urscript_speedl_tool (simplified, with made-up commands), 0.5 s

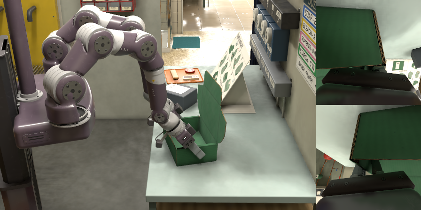R 129 864 1330, 62 78 -2, -19 18 97, 21. L 86 876 1560, 56 79 25, -15 -20 97, 22. Base. Camera 909, -1 44 90, 100 3 0

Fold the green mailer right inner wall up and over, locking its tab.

right: speedl(in_tool([0.009, 0.002, 0.011, 0.01, -0.01, -0.01]), a=5)
right: rq_move(201)
left: speedl(in_tool([0.000, 0.000, 0.000, 0.00, 0.00, 0.00]), a=5)
left: rq_move(199)
set_base([0.000, 0.000, 0.000])
